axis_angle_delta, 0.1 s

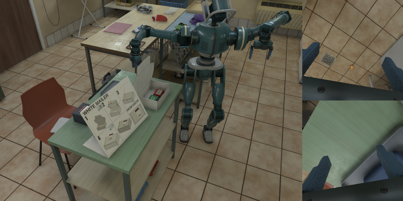R 259 -584 982, 1 -2 -100, 85 52 0, 80. L 343 279 1145, 0 0 -100, 0 100 0, 110. Base. Camera 1939 -386 1964, -79 -4 -61, -5 100 0

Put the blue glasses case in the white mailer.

right position: 3.9 -2.4 0.3; rotation: -0.05 0.02 -1.00 10.3; gripper: 8.1
left position: 0.0 0.0 0.0
base: 0.0 0.0 0.0
